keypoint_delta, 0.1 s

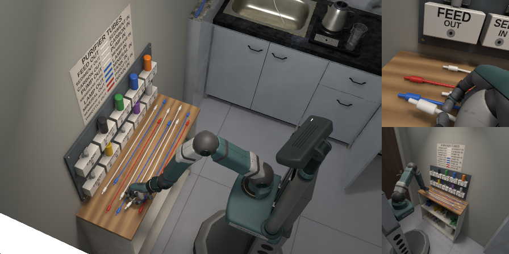R -184 1683 782, -30 86 -42, -81 0 59, 0, tips 18 37 106, 19 53 108, 6 44 64. Base. Camera 2517, 5 80 60, 100 -6 0

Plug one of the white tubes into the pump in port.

R503451500491496498491495498t500508496i501492496m500500500 B500500500
